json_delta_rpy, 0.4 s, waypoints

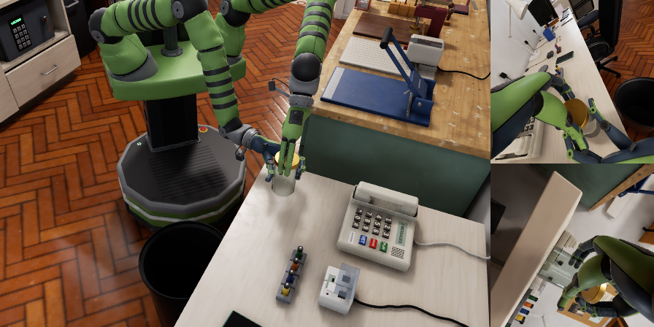R 765 104 817, 98 -19 0, 19 98 0, 72, tips 15 -3 145, 23 84 144, 6 85 145. L 753 116 868, 0 0 -100, -83 55 0, 90, tips 15 11 143, 23 -93 143, 6 -93 144. Camera 1476 -347 1621, -67 31 -68, 39 92 4

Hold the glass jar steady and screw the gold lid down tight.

{"right": {"position": {"x": -0.2, "y": 0.1, "z": -0.1}, "rotation": {"roll": 0.1, "pitch": 0.0, "yaw": 0.0}, "grip": 0.48, "thumb": {"thumb_x": 1.2, "thumb_y": 22.0, "thumb_z": 3.0}, "index": {"index_x": -1.6, "index_y": -20.9, "index_z": -3.5}, "middle": {"middle_x": 0.4, "middle_y": -13.5, "middle_z": -3.0}}, "left": {"position": {"x": 0.6, "y": 0.1, "z": 2.8}, "rotation": {"roll": -0.3, "pitch": -0.6, "yaw": 19.3}, "thumb": {"thumb_x": -0.1, "thumb_y": -0.2, "thumb_z": 0.1}}}
